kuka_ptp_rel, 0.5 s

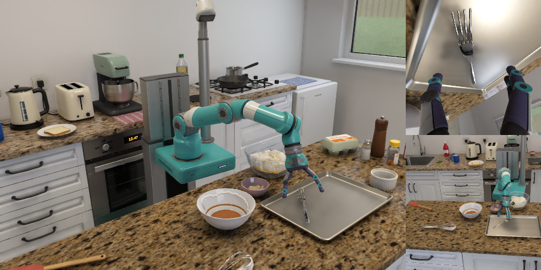R joints -12 61 35 -28 71 -52, 683 104 966, 43 -4 -90, 62 74 26, 106, tips 0 -61 123, 10 61 123, -10 60 123. Torso joints 537. Camera 1454 -700 1572, -82 46 -35, 50 87 -3

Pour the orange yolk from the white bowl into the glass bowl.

PTP_REL {A1 0.89, A2 -5.02, A3 6.73, A4 1.81, A5 -1.70, A6 -0.65}
GRIP(87.6)
SET_thumb({thumb_x 0.0, thumb_y 12.3, thumb_z -0.3})
SET_index({index_x 0.0, index_y -12.4, index_z 0.9})
SET_middle({middle_x 0.0, middle_y -12.3, middle_z 0.4})
